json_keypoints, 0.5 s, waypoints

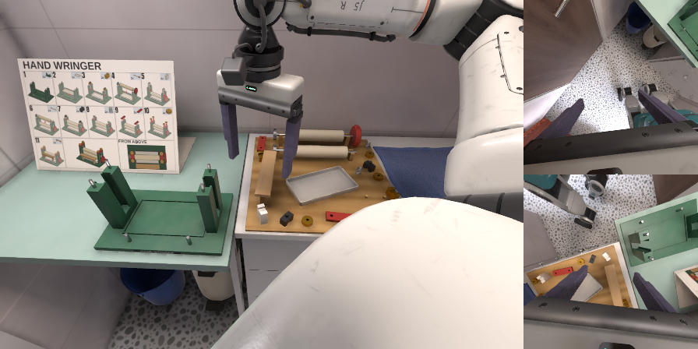R 375 -326 1045, 0 1 -100, 97 24 1, 108. L 335 286 1176, 0 0 -100, 0 -100 0, 128. Base. Head -48 42. Camera 126 -62 1335, 50 -55 -67, -74 -67 0
{"right": {"points": [374.1, -327.0, 1165.3, 312.3, -341.2, 1045.0, 436.7, -310.8, 1045.7]}, "left": {"points": [335.1, 285.9, 1296.5, 335.3, 211.6, 1176.7, 335.2, 359.6, 1176.3]}, "base": [0.0, 0.0, 0.000], "head": [-0.831, 0.734]}

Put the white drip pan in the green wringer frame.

{"right": {"points": [320.5, -470.9, 1070.6, 261.3, -448.4, 950.2, 381.1, -493.8, 951.0]}, "left": {"points": [335.1, 285.8, 1296.5, 335.3, 211.6, 1176.6, 335.2, 359.6, 1176.4]}}
